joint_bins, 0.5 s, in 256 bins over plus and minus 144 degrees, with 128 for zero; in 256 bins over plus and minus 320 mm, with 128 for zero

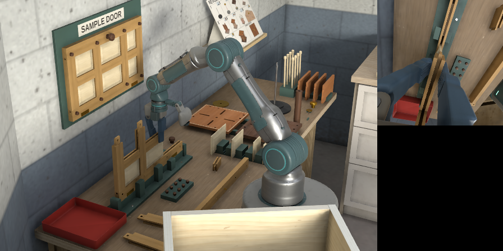R joints 13 36 90 1 54 -103, 615 -137 187, 0 1 -100, -100 2 1, 19. Torso joints 136. Base. Camera -509 1792 1310, 41 -80 -43, -89 -45 0

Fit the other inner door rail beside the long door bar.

128 127 128 128 129 128 81 128 128 128 128
